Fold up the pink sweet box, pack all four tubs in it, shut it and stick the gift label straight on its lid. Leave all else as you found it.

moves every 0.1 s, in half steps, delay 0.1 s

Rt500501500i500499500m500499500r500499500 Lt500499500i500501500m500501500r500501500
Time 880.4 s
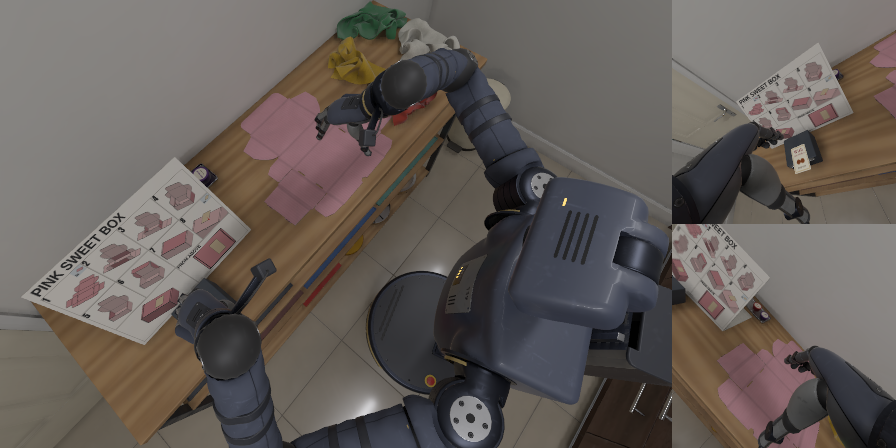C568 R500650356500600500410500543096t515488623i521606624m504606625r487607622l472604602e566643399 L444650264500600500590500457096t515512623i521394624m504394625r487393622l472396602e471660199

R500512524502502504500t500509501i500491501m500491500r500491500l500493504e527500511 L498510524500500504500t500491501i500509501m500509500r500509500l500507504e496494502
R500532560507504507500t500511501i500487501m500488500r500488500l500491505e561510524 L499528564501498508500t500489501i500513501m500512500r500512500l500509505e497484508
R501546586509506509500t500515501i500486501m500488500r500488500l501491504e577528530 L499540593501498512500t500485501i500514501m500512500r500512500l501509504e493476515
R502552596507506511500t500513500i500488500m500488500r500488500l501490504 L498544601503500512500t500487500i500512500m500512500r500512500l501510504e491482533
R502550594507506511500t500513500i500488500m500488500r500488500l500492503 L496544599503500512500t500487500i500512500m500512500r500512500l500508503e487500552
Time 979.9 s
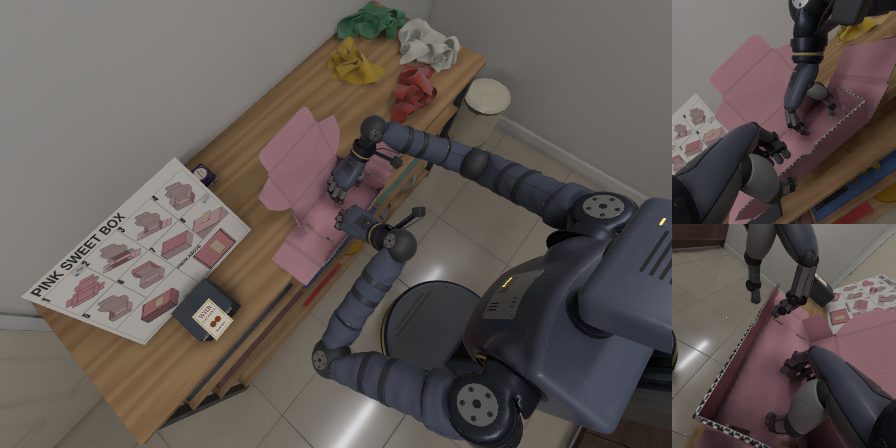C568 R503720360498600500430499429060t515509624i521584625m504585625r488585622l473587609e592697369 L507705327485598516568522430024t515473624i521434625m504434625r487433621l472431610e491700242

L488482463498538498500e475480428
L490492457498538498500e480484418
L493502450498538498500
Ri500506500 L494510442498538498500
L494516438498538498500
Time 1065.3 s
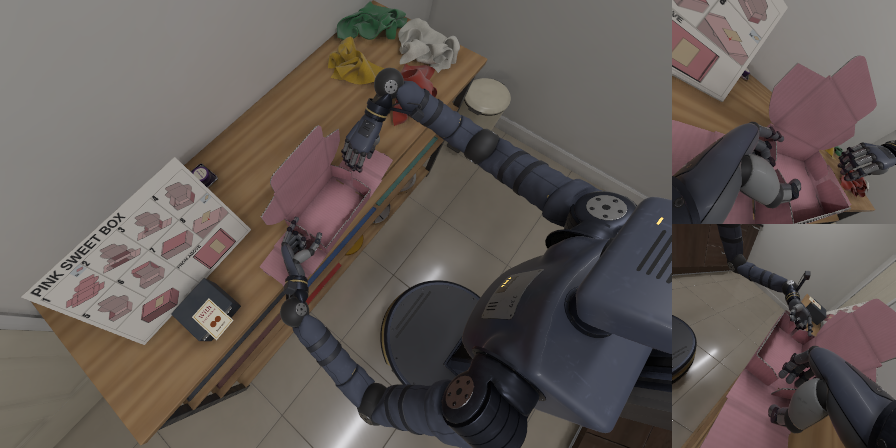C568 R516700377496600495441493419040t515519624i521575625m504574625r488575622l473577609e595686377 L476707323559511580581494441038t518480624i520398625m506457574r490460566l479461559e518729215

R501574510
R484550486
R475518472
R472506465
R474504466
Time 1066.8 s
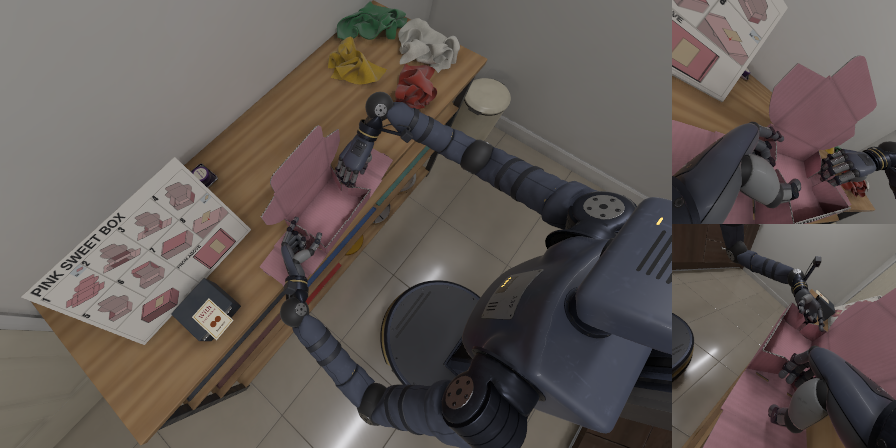C568 R510713370497600495441494419040t515519624i521574625m504574625r488575622l473577609e593692373 L476707323559511580581494441038t518480624i520398625m506457574r490460566l479461559e518729215

R519500530
R522494534
R531476543
R539462550498504502500
R549458543493514507500
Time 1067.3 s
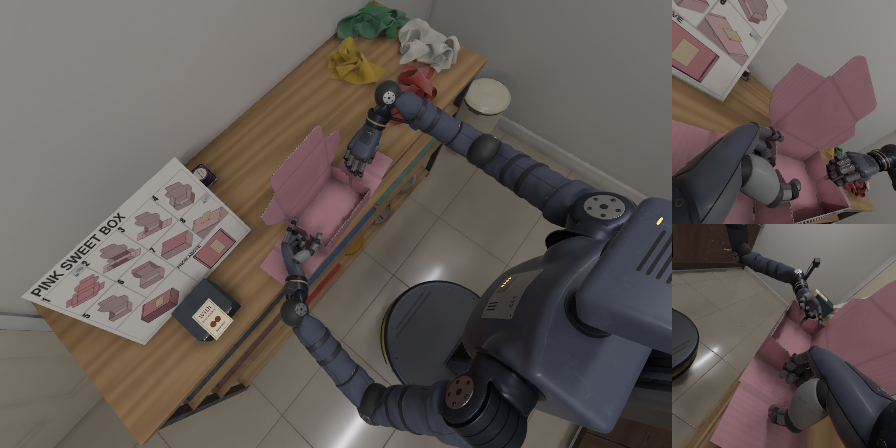C568 R517711379497600495441494419040t515519624i521574625m504574625r488575622l473577609e598690376 L475707323559511580581494441038t518480624i520398625m506457574r490460566l479461559e518729215

R556460535487524509500
R559460530485528512500
R549466525489524511500
R525482513494514505500
hold
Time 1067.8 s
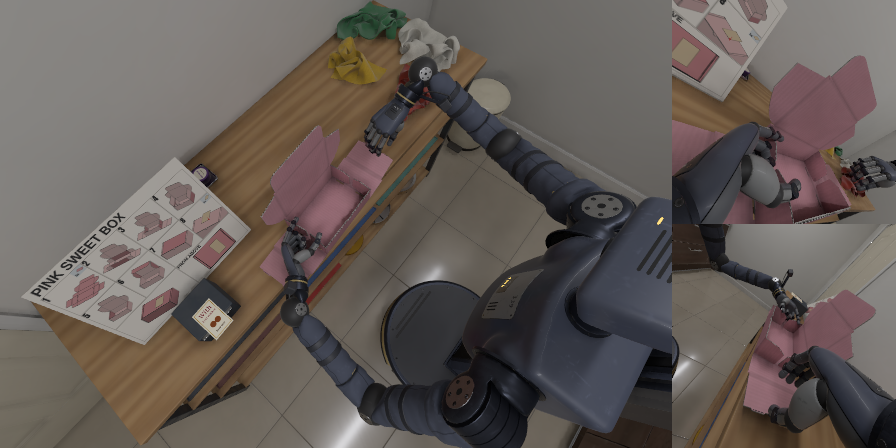C568 R531700388486598487428481433040t515519624i521574625m504574625r488575622l473577609e614693381 L476707323559511580581494441038t518480624i520398625m506457574r490460566l479461559e518729215

hold
hold
hold
R522510514497510506500t500493500i500507500m500508500r500507500l500507500
R543518528491522513500t500485500i500515500m500516500r500515500l500514500
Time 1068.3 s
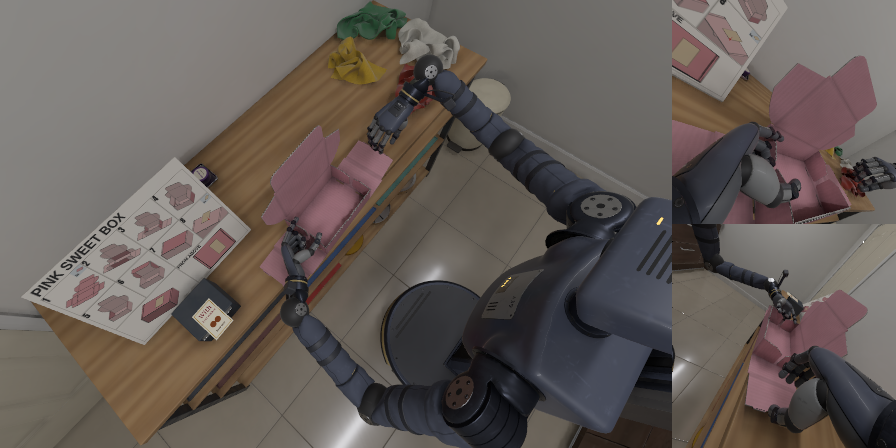C568 R531699388485598487427480435040t515519624i521574625m504574625r488575622l473577609e615693381 L476707323559511580581494441038t518480624i520398625m506457574r490460566l479461559e518729215

R556522537489528515500t500477500i500523500m500523500r500523500l499520497
R554520537491530515500t500474499i500522500m500525500r500524500l499520493
R552522533491530515500i500515499r500515500
R551524531491528513500i500509499m500510500r500509499l500508496
R545534530491524511500
